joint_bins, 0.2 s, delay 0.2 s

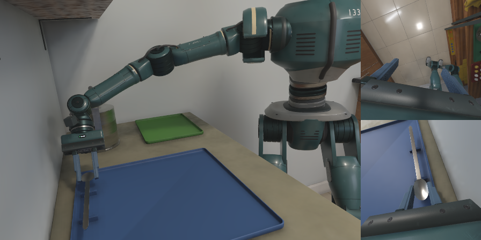R joints 58 73 -85 34 149 -61 -91, 451 -662 43, 55 30 -78, 49 -87 1, 33. L joints 98 78 -83 113 -83 102 -144, 380 374 241, 0 0 -100, 0 -100 0, 110. Torso joints 395. Base. Camera 1015 -265 388, -93 -21 -30, -20 98 -7

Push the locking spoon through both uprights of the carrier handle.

128 134 128 141 127 134 132 51 128 128 128 128 128 128 128 255 128 128 128 128
